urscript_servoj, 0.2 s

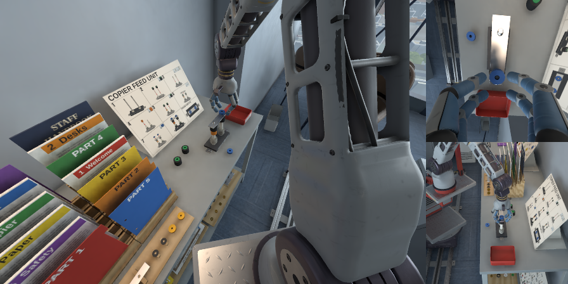R joints -3 33 96 0 50 -52, 882 35 155, 1 0 -100, 56 83 1, 35, tips 18 -25 146, 18 26 146, -18 25 146, -18 -24 146. Torso joints 363. Head -9 47. Camera 307 177 574, 67 -11 -73, -16 -99 0
servoj([-0.0602, 0.5822, 1.6808, -0.0014, 0.8675, -0.9118])
rq_move(184)
set_thumb([0.018, -0.025, 0.146])
set_index([0.018, 0.026, 0.146])
set_middle([-0.018, 0.025, 0.146])
set_ring([-0.018, -0.024, 0.146])
set_torso([0.363])
set_head([-0.1616, 0.8246])

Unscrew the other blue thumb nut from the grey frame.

servoj([-0.0497, 0.5677, 1.7081, 0.0043, 0.8524, -0.4204])
rq_move(185)
set_thumb([0.018, -0.026, 0.146])
set_index([0.018, 0.025, 0.146])
set_middle([-0.018, 0.024, 0.146])
set_head([-0.1644, 0.8244])
